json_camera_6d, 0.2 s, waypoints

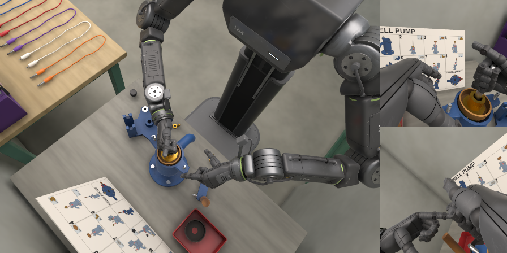R -15 74 695, 81 56 -16, -58 73 -37, 0, tips 46 84 66, 19 38 46, 4 38 44, -10 36 41, -24 32 47. L 14 107 713, -60 -24 76, 68 -65 33, 61, tips 13 11 103, 12 -89 104, 5 -36 62, -8 -34 56, -18 -33 50. Base. Camera 962, 9 -38 -92
{"right": {"position": [-0.015, 0.074, 0.695], "rotation": [0.085, -0.394, -0.915, -0.576, 0.730, -0.368], "gripper": 0.000, "thumb": [0.046, 0.084, 0.066], "index": [0.019, 0.038, 0.046], "middle": [0.004, 0.038, 0.044], "ring": [-0.010, 0.036, 0.041], "little": [-0.024, 0.032, 0.047]}, "left": {"position": [0.014, 0.107, 0.713], "rotation": [-0.418, -0.720, -0.555, 0.683, -0.651, 0.331], "gripper": 0.061, "thumb": [0.013, 0.011, 0.103], "index": [0.012, -0.089, 0.104], "middle": [0.005, -0.036, 0.062], "ring": [-0.008, -0.034, 0.056], "little": [-0.018, -0.033, 0.050]}, "base": [0.000, 0.000, 0.000]}

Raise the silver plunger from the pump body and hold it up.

{"right": {"position": [-0.011, 0.060, 0.665], "rotation": [0.092, -0.381, -0.920, -0.576, 0.733, -0.361], "gripper": 0.000, "thumb": [0.046, 0.084, 0.066], "index": [0.019, 0.042, 0.047], "middle": [0.004, 0.041, 0.044], "ring": [-0.011, 0.038, 0.038], "little": [-0.024, 0.032, 0.045]}, "left": {"position": [0.014, 0.106, 0.713], "rotation": [-0.418, -0.720, -0.554, 0.683, -0.651, 0.331], "gripper": 0.061, "thumb": [0.013, 0.011, 0.103], "index": [0.013, -0.089, 0.104], "middle": [0.005, -0.036, 0.062], "ring": [-0.008, -0.034, 0.056], "little": [-0.018, -0.033, 0.050]}, "base": [0.000, 0.000, 0.000]}
